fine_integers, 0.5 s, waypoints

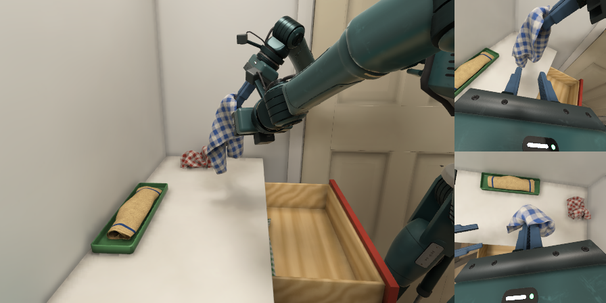R 546 -143 1074, 58 -1 -81, 29 -93 22, 3. L 514 -19 1026, 34 -83 -45, -93 -38 -1, 35. Base. Camera 481 665 1208, 11 -94 -32, -99 -11 0
54625,-14339,107399,28329,5299,9117,292,51422,-1924,102617,18805,-12679,11701,3468,0,0,0

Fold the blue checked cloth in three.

54618,-14359,107401,28322,5318,9120,215,52450,-5772,101962,18708,-12417,11973,3468,6,2,0
